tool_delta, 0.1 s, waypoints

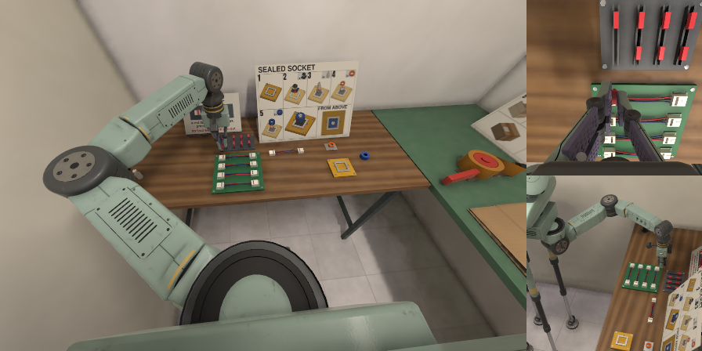R -161 471 522, -1 100 1, 100 0 10, 6. Base. Camera 1324, 0 79 61, 100 0 0

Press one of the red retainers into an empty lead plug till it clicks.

R464496504499499501494 B500500500
